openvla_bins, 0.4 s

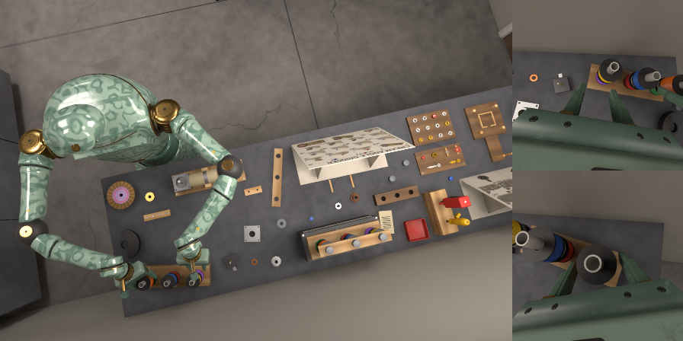R -451 453 1237, 29 55 78, -84 53 -7, 74. L -226 373 1170, 0 62 78, -100 1 -1, 43. Base. Camera 1405, 1 -12 -99

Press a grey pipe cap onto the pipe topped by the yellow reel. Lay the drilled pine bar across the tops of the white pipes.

104 93 104 128 129 132 130 128 128 128 128 128 128 99 128 128 128
